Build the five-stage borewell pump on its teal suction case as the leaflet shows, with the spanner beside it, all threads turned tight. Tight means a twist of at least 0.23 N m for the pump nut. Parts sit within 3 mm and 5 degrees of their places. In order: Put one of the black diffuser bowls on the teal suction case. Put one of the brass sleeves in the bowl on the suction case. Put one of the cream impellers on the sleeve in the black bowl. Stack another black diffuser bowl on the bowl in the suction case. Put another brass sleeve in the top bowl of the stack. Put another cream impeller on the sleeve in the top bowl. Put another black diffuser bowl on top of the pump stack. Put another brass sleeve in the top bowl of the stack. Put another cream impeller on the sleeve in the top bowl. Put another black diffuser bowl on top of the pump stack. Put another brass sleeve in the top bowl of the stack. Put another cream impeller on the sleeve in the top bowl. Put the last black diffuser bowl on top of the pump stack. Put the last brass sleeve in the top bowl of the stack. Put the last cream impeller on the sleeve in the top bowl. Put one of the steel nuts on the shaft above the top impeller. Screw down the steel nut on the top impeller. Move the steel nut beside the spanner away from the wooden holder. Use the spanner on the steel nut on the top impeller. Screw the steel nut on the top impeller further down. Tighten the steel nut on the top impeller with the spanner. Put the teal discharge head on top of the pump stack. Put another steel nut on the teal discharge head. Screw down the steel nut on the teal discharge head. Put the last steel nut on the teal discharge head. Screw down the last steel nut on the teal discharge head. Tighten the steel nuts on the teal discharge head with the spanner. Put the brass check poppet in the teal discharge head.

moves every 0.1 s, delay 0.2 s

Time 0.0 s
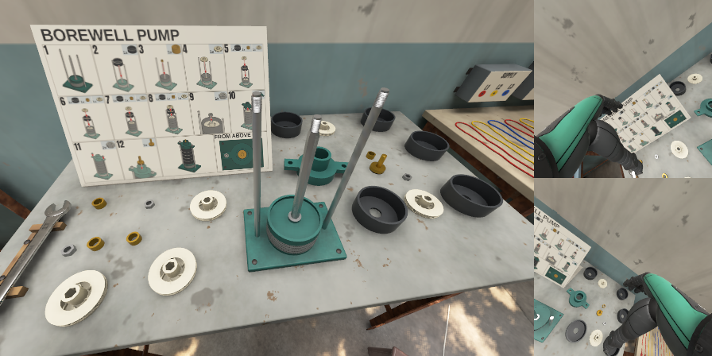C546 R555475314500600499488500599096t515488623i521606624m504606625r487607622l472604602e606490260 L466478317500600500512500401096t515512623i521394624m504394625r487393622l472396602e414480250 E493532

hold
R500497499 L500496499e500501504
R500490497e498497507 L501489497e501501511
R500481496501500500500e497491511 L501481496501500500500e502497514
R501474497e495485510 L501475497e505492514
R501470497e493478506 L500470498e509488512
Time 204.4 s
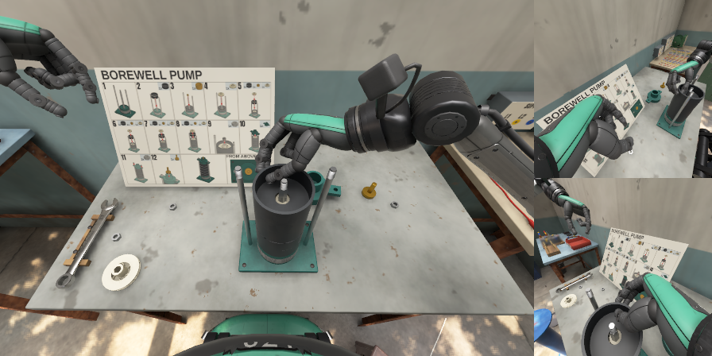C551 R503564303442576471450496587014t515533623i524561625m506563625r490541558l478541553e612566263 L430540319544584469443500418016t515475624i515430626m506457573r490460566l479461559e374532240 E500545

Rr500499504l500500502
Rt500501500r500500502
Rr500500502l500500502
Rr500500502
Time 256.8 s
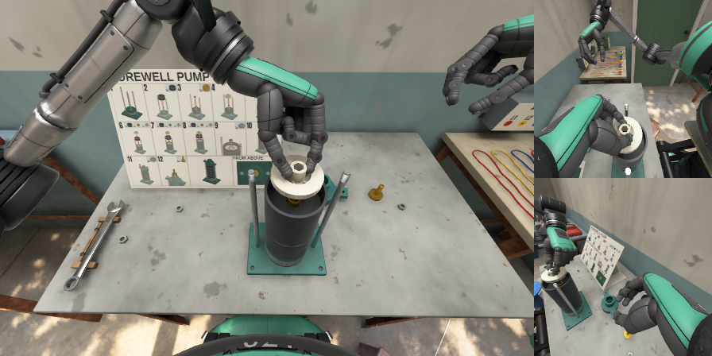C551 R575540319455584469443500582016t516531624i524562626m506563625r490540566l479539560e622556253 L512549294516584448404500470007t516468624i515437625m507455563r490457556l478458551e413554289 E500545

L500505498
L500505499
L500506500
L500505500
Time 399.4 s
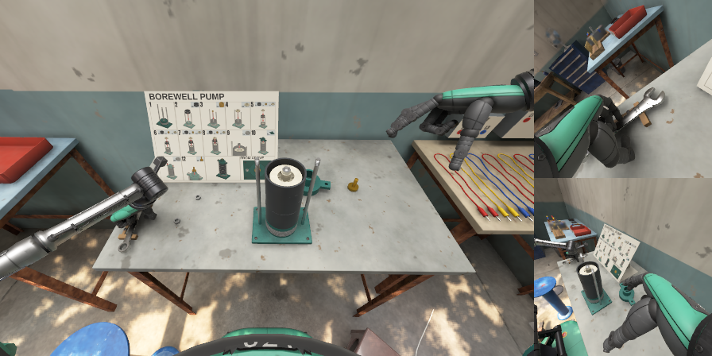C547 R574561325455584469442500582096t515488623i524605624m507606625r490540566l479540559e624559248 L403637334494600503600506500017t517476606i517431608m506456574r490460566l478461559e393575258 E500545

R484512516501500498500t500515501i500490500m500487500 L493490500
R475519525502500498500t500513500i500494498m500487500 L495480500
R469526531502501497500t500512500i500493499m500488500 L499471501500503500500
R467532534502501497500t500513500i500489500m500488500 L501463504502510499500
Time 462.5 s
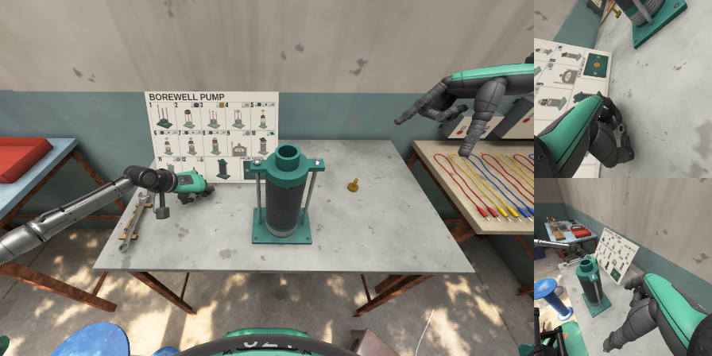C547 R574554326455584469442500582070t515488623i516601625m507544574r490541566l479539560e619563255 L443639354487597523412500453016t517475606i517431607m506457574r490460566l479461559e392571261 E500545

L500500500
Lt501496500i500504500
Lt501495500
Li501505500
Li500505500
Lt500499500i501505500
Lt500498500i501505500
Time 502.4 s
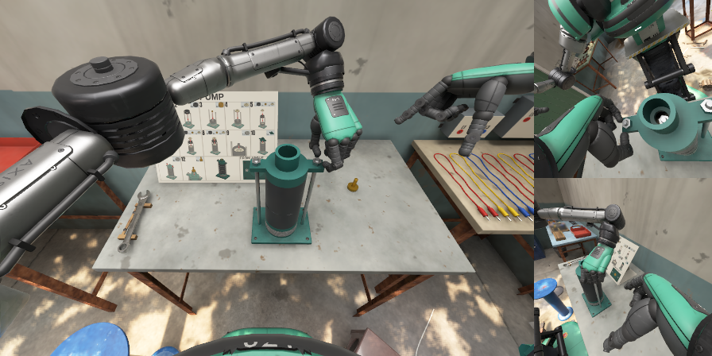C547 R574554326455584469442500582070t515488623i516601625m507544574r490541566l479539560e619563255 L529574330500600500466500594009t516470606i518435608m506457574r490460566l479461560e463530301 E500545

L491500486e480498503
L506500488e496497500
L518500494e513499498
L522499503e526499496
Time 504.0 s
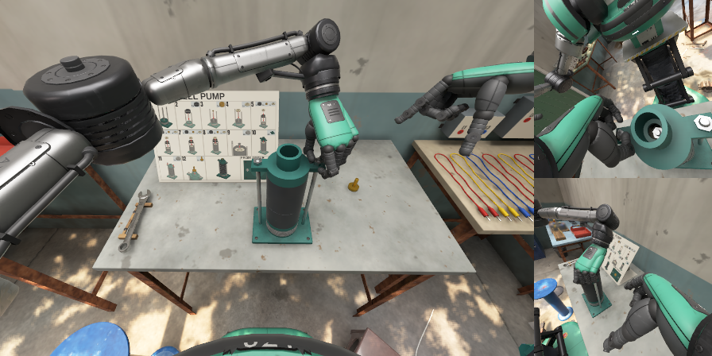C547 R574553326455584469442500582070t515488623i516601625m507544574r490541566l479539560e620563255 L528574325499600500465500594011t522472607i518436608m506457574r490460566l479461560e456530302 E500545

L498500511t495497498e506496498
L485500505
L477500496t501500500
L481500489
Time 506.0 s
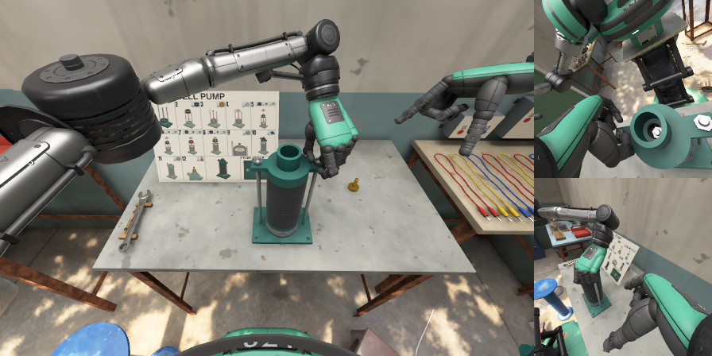C547 R574553326456584469442500582070t515488623i516601625m507544574r490541566l479539560e620563255 L529575326499600500465500594011t524472607i518436608m506457574r490460566l479461560e459530302 E500545

L498500502t493497499
L490496497t498500500i500499500
L492489496t500501500
L500486496e500491499
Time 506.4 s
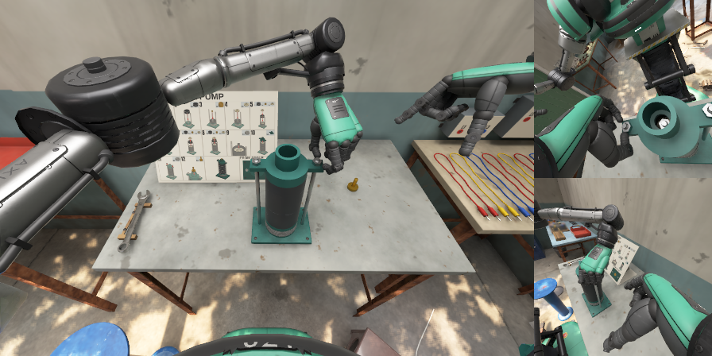C547 R574554326455584469442500582070t515488623i516601625m507544574r490541566l479539560e619563255 L529574327500600500466500594009t516470607i518435608m506457574r490460566l479461560e459530301 E500545

L507488496
L509493496
L507496498
L503498499
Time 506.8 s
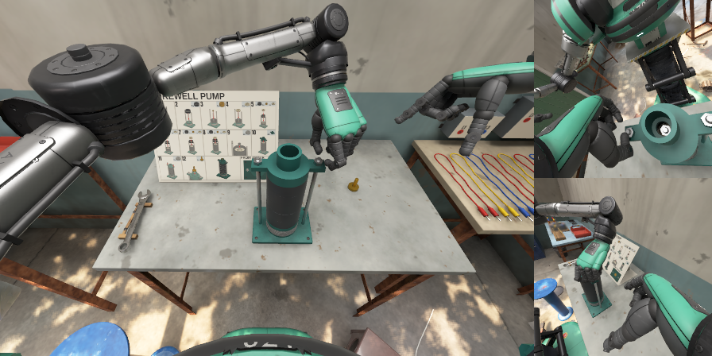C547 R574553326455584469442500582070t515488623i516601625m507544574r490541566l479539560e620563255 L531570326500600500466500594011t517471606i518435608m506457574r490460566l479461560e461528301 E500545

L501499499
L500499499
hold
hold
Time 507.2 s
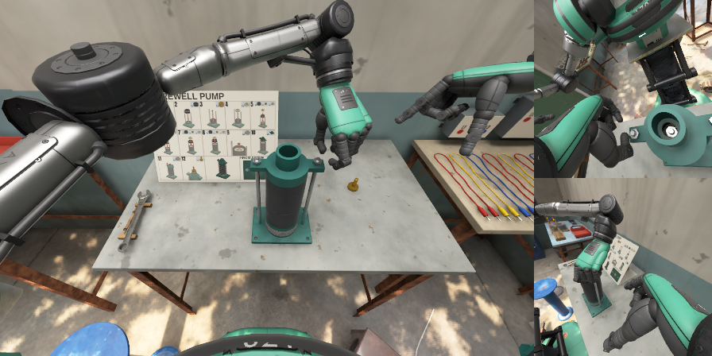C547 R574553326455584469442500582070t515488623i516601625m507544574r490541566l479539560e620563255 L532569325500600500466500594011t517471606i518435608m506457574r490460566l479461560e462527301 E500545

hold
hold
hold
hold
hold
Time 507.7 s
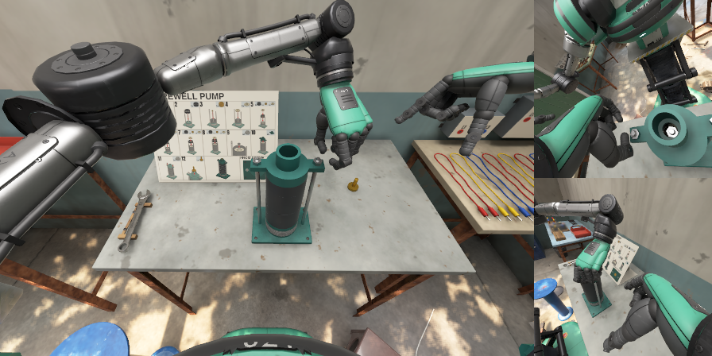C547 R574553326455584469442500582070t515488623i516601625m507544574r490541566l479539560e620563255 L532569325500600500466500594011t517471606i518435608m506457574r490460566l479461560e462527301 E500545

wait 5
L496503502
L492506503
L490509504
L492509503
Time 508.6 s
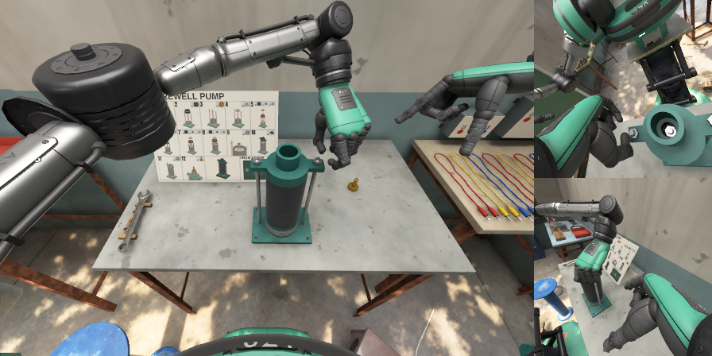C547 R574553326455584469442500582070t515488623i516601625m507544574r490541566l479539560e619563255 L530570326500600500466500594011t517471606i518435608m506457574r490460566l479461560e460528301 E500545

L495509502
L498508501
L500506500
hold
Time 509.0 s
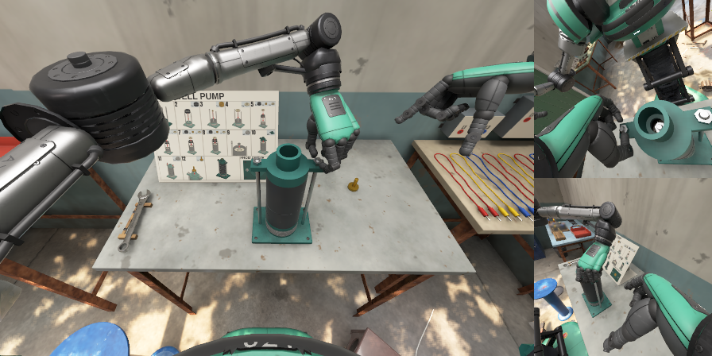C547 R574553326455584469442500582070t515488623i516601625m507544574r490541566l479539560e620563255 L528574327500600500466500594011t517471606i518435608m506457574r490460566l479461560e459530302 E500545

hold
Lt500499500i500501500
Lt500497499i500503499m500500499r500500499l500499499
L501499500t500499500i500501500m500500501r500501500l501500500
L508499502m500500501
L514499505r500500501
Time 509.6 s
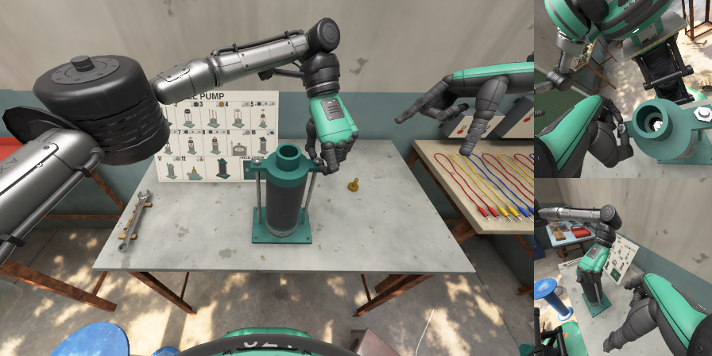C547 R574553326455584469442500582070t515488623i516601625m507544574r490541566l479539560e620563255 L528575327500600500466500594010t517471606i518436608m506457574r490460566l478461559e459530302 E500545

L505500507t501499500
L491500506
L480500500e476497505
L479500492
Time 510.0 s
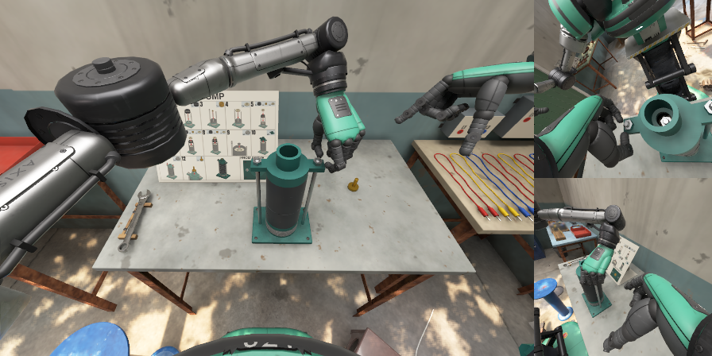C547 R574553326455584469442500582070t515488623i516601625m507544574r490541566l479539560e619563255 L531574329500600500466500594009t517470606i518436608m506457575r490460566l479461560e464530301 E500545

L485500487
L499500486i500502499
L513500491i500501500
L521500499
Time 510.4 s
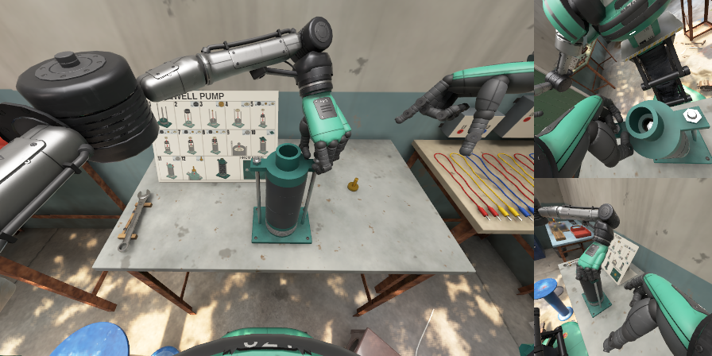C547 R574553326455584469442500582070t515488623i516601625m507544574r490541566l479539560e620563255 L525574327500600500466500594009t518470607i518435608m506457575r490460566l479461560e454530302 E500545

L520499508t499500500
L516499513t496500500
L506500514t490500499
L494501510t491499499
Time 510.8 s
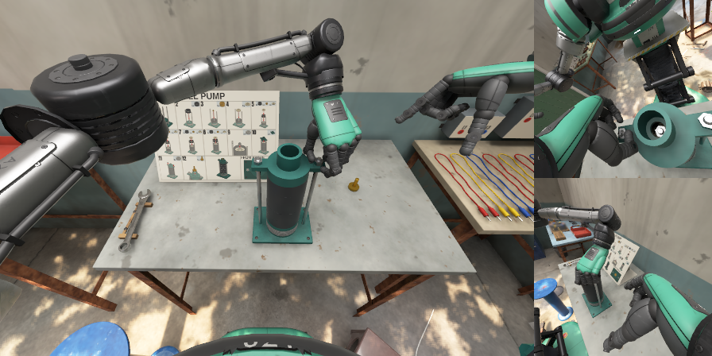C547 R574553326456584469442500582070t515488623i516601625m507544574r490541566l479539560e620563255 L530574326499600500465500594009t527470607i518436608m506457575r490460566l479461560e460530302 E500545

L483500501t497499500e478497504
L478499492t500499500
L484500486t501500500
L497500486t501500500
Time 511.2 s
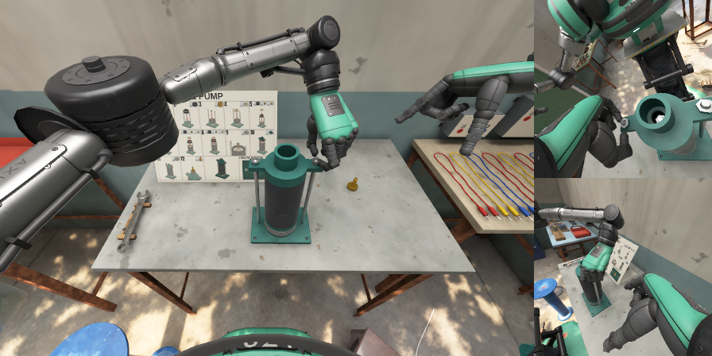C547 R574553325455584469442500582070t515488623i516601625m507544574r490541566l479539560e618563255 L528574329500600500466500594010t516470606i517435608m506457575r490460566l479461560e459530301 E500545

L513500491
L522500499
L521500508
L516500514t496499500
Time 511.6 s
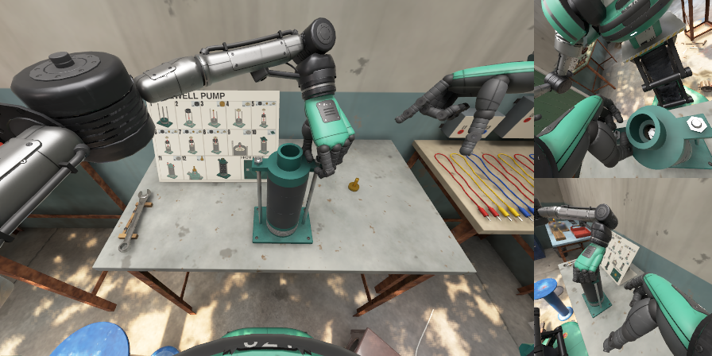C547 R574553325456584469442500582070t515488623i516601625m507544574r490541566l479539560e620563255 L527574325500600500466500594009t517470607i518436608m506457575r490460566l479461560e455530302 E500545

L506501514t491498499
L494501510t492498499
L482500501t498500500e477497504
L478500491e468497505
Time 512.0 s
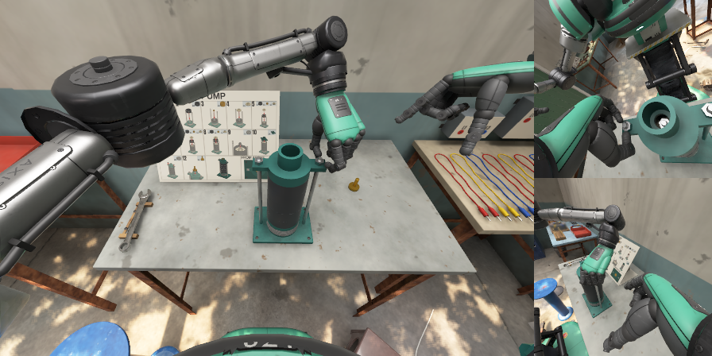C547 R574553326456584469442500582070t515488623i516601625m507544574r490541566l479539560e620563255 L531574329500600500466500594009t519470607i518436608m506457575r490460566l479461560e465530301 E500545

L483500486t501500500
L496500485
L513499492t501500500
L522500499
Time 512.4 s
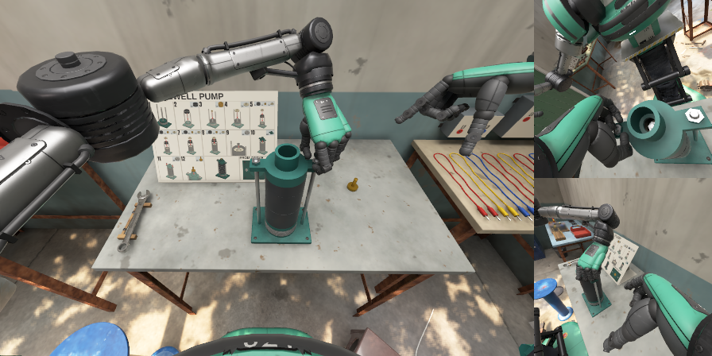C547 R574553326455584469442500582070t515488623i516601625m507544574r490541566l479539560e620563255 L525575327500600500466499594009t517470607i518436608m506457575r490460566l479461560e455530302 E500545

L521500508
L515500513t496499500
L504500507t493498499
L493499499t495499499i500499500
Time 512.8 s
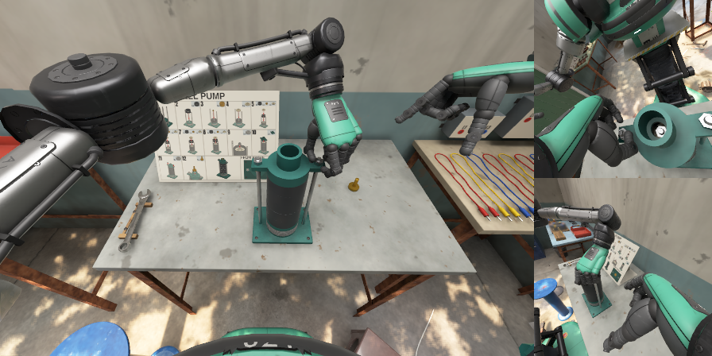C547 R574553326456584469442500582070t515488623i516601625m507544574r490541566l479539560e620563255 L530574326499600500465500594011t525472607i518436608m506457575r490460566l479461560e460530302 E500545

L491492496t498500499
L496487496e496491500
L503487496
L508491496
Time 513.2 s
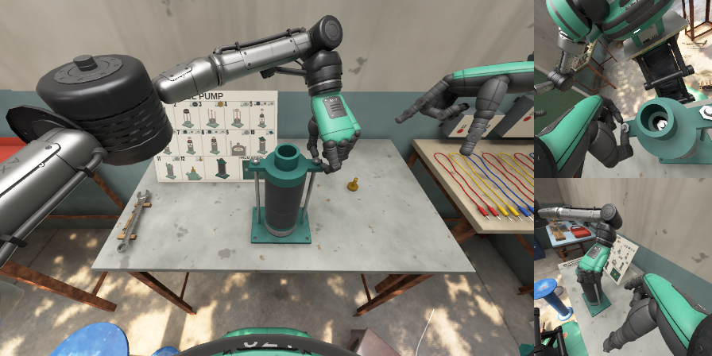C547 R574553325455584469442500582070t515488623i516601625m507544574r490541566l479539560e619563255 L529573327500600500466500594010t517471606i518435608m506457575r490460566l479461560e459530301 E500545

L508496497t501500500
L506497498
L502498499
hold
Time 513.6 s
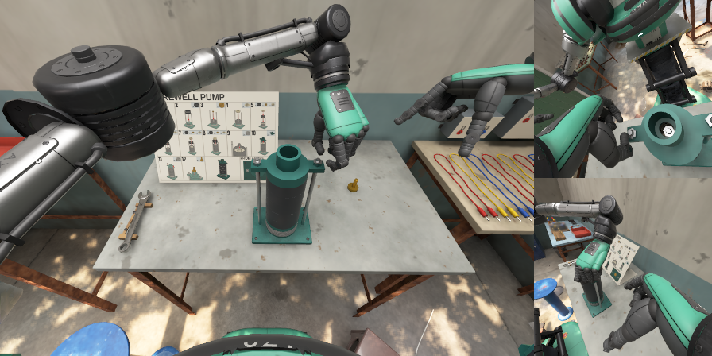C547 R574554326455584469442500582070t515488623i516601625m507544574r490541566l479539560e619563255 L531570326500600500466500594010t517471606i518435608m506457575r490460566l479461560e461528301 E500545

hold
L500499500
hold
hold
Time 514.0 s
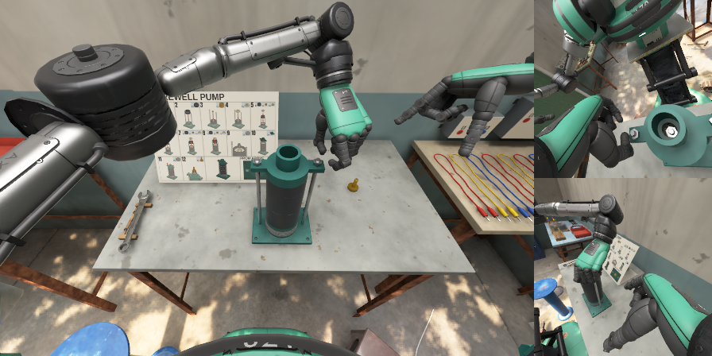C547 R574554326455584469442500582070t515488623i516601625m507544574r490541566l479539560e620563255 L532570326500600500466500594010t518471606i518435608m506457575r490460566l479461560e462528301 E500545

hold
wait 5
L499499500
L496492500500498500500
L491484500499495501500
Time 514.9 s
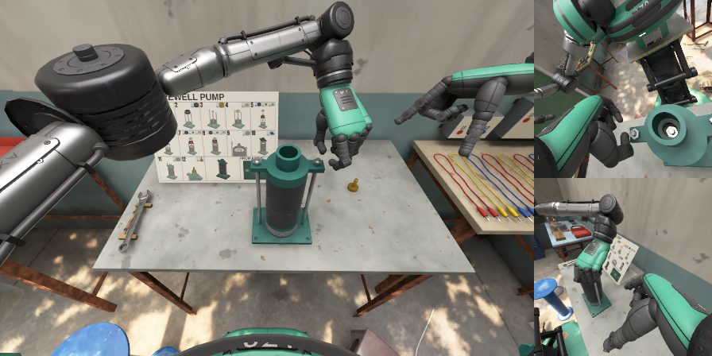C547 R574554326455584469442500582070t515488623i516601625m507544574r490541566l479539560e619563255 L532569326500600500466500594010t518471606i518435608m506457575r490460566l479461560e462528301 E500545

L481482500498490502500
L470485499497485503500e460493504
L463487500497481504500e453493503
L462488500496480504500e452495499
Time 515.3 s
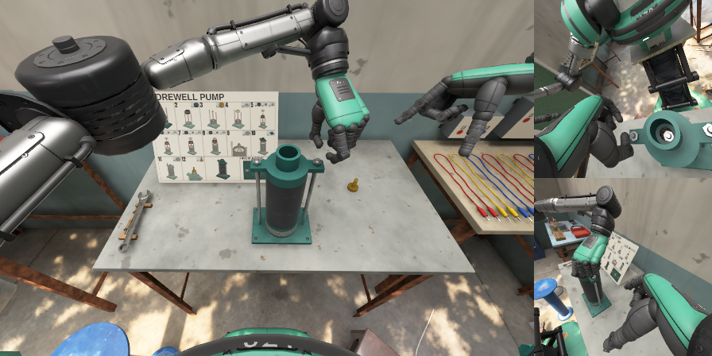C547 R574554326455584469442500582070t515488623i516601625m507544574r490541566l479539560e619563255 L528565326498600499459500591010t518471606i518435608m506457575r490460566l479461560e457526302 E500545

L463488500496480504500e455494496
L464489500496481504500
L465489500497481504500
L465491500496481504500
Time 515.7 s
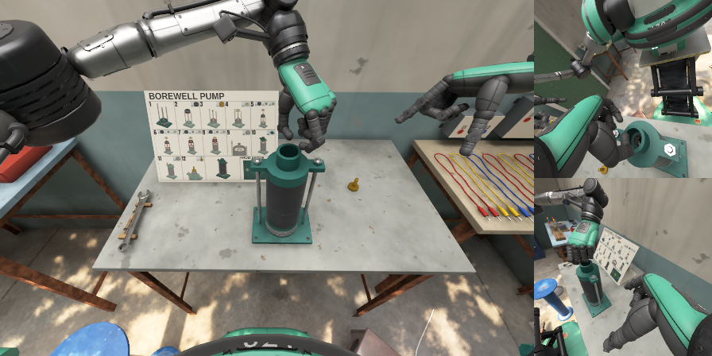C547 R574553326455584469442500582070t515488623i516601625m507544574r490541566l479539560e620563255 L513559325494600493436501577010t518471606i518435608m506457575r490460566l479461560e438523301 E500545

L465492500496481504500
Re501500500 L466494500496481504500e465495486
L468495500496480503500
L469496500495480502500
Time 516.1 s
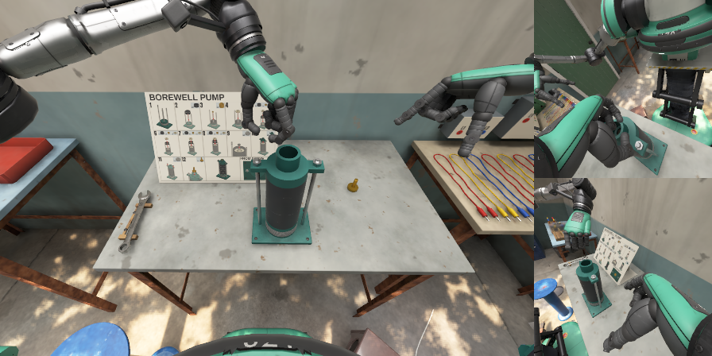C547 R574554326455584469442500582070t515488623i516601625m507544574r490541566l479539560e620563255 L497556325491599486416501554010t518471606i518435608m506457575r490460566l479461560e418522296 E500545

L470497500495481501500
L471499501495481501500
L472501500495481501500
L472502500495481500500e473500478
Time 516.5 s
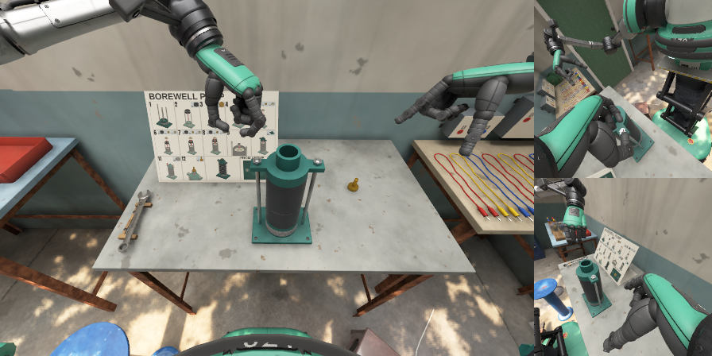C547 R574553326455584469442500582070t515488623i516601625m507544574r490541566l479539560e620563255 L486554325494597478405501532010t518471606i518435608m506457575r490460566l479461560e408522290 E500545

L471502500495481500500
L470502500495481501500
L468502500495481501500
L466501501495481501500
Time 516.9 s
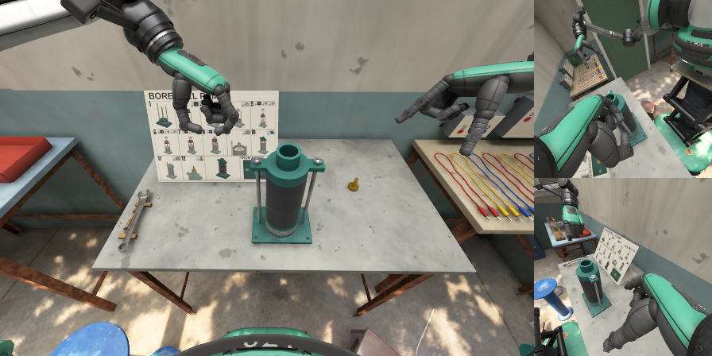C547 R574553325455584469442500582070t515488623i516601625m507544574r490541566l479539560e620563255 L475554324500596470400502505010t518471606i518435608m506457575r490460566l479461560e396522281 E500545

L465500501495480500500
L466500501495480499500
L469500500495481498500
L471500501496481498500
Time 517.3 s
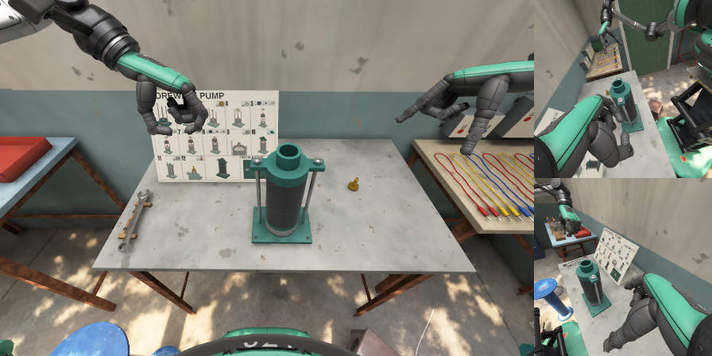C547 R574553325455584469442500582070t515488623i516601625m507544574r490541566l479539560e620562255 L461555324509593465403501477010t518471606i518435608m506457575r490460566l479461560e387524271 E500545

L472500500496481498500
L471499500496481497500
L470499500495481497500
L469499501495481497500
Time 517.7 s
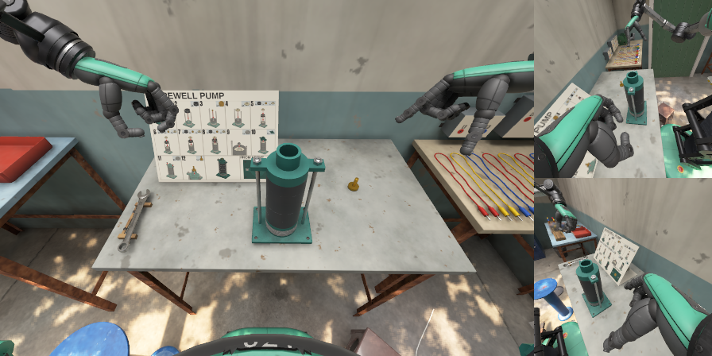C547 R574553325455584469442500582070t515488623i516601625m507544574r490541566l479539560e620562255 L450555324522590463413501451010t518471606i518435608m506457575r490460566l479461560e380527259 E500545

L468499501496481497500
L468498501496482497500
L472498500496484497500
L478499500497488498500
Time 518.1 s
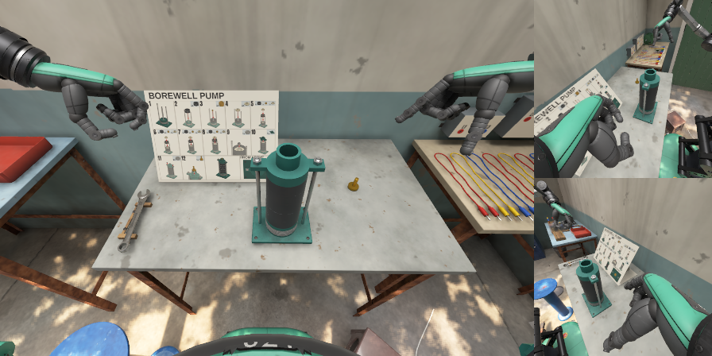C547 R574553325455584469442500582070t515488623i516601625m507544574r490541566l479539560e620562255 L436554325538586466431501427010t518471606i518435608m506457575r490460566l479461560e375530246 E500545

L488499500498493499500
hold
L500500500
hold
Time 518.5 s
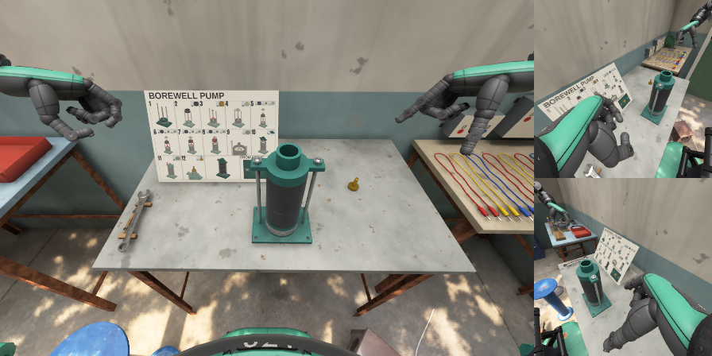C547 R574553325455584469442500582070t515488623i516601625m507544574r490541566l479539560e620562255 L429554325545584469443500418010t518471606i518435608m506457575r490460566l479461560e375531242 E500545

L500500500
B501499500
B507497500
B517493500
B527489500
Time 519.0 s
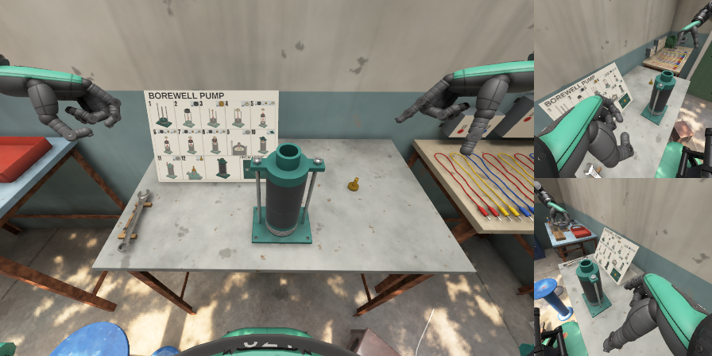C547 R574553326455584469442500582070t515488623i516601625m507544574r490541566l479539560e620562256 L429554325545584469443500418010t518471606i518435608m506457575r490460566l479461560e375531242 E500545

B534486500
B537485500
B536485500
B532486500
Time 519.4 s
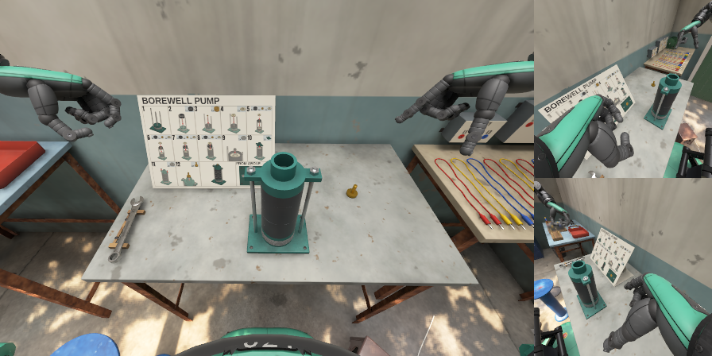C547 R574553325455584469442500582070t515488623i516601625m507544574r490541566l479539560e621562257 L429554325545584469443500418010t518471606i518435608m506457575r490460566l479461560e375531244 E500545

L498499496501500500500 B526489500
B517493500
hold
hold
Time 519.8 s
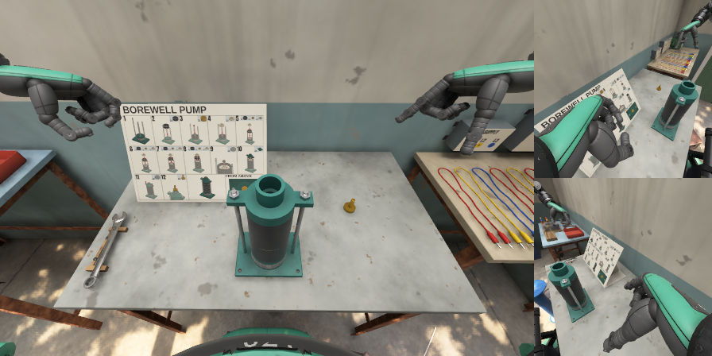C548 R574553325455584469442500582070t515488623i516601625m507544574r490541566l479539560e620562255 L428554325545584469443500418010t518471606i518435608m506457575r490460566l479461560e374531241 E500545

hold
hold
hold
hold
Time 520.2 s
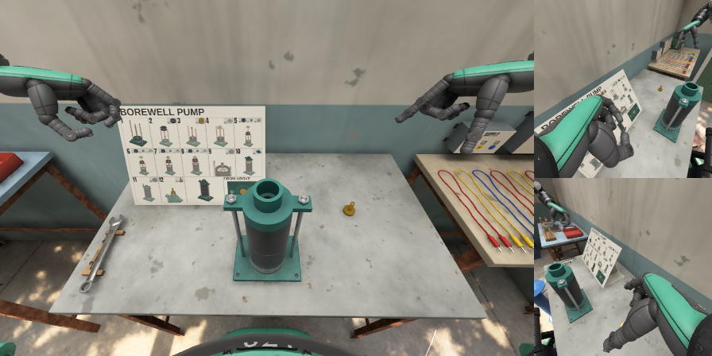C547 R574553325455584469442500582070t515488623i516601625m507544574r490541566l479539560e620562255 L429554325545584469443500418010t518471606i518435608m506457575r490460566l479461560e375531242 E500545

hold
hold
hold
hold
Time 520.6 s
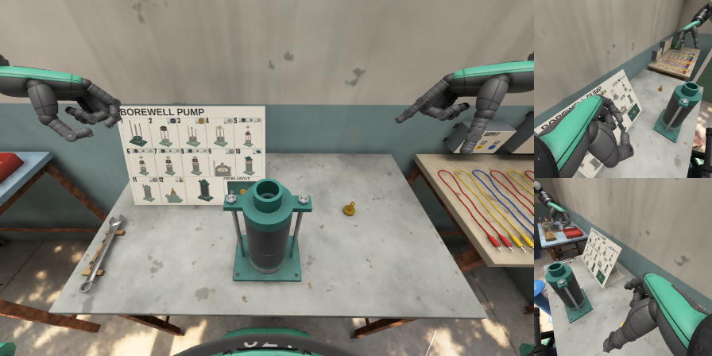C548 R574553325455584469442500582070t515488623i516601625m507544574r490541566l479539560e620562254 L429554325545584469443500418010t518471606i518435608m506457575r490460566l479461560e374531241 E500545

L499501500500499500500
L496506499501495501500t499504500i499496499
L492512498501491502500
L488518497501486503500i500497500
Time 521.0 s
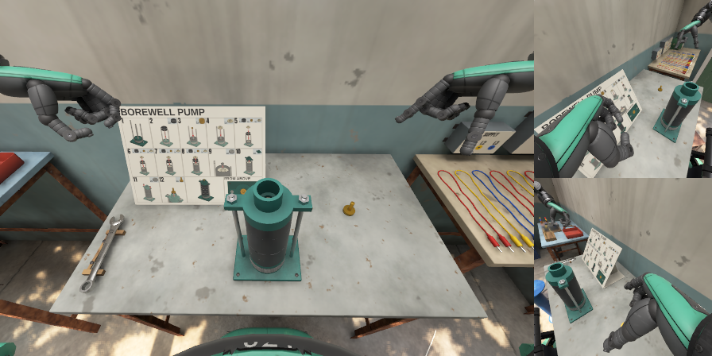C547 R574553325455584469442500582070t515488623i516601625m507544574r490541566l479539560e620562255 L428554325545584469443500418010t518471606i518435608m506457575r490460566l479461560e374531241 E500545

L486521497502482504500
L487523497503481505500
L490523498503481505500
L493523500502481504500
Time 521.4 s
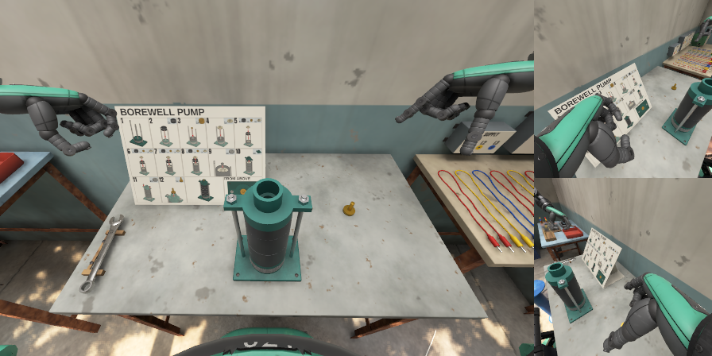C547 R574553325455584469442500582070t515488623i516601625m507544574r490541566l479539560e620562255 L424561325546586479459500409016t517475606i517431608m506457575r490460566l479461560e373533232 E500545

L495522501502481504500
L497520502501481505500
L499518502499481506500
L501517503498481505500
